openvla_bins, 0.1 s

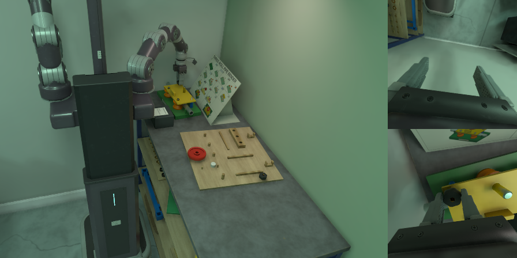R -90 -307 2097, -7 82 57, 36 55 -75, 36. L -731 -376 1665, -8 81 58, -94 13 -31, 94. Base. Camera 1082, 8 -81 -58

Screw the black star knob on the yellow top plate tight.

128 128 128 125 162 151 72 128 128 128 128 128 128 255 128 128 128
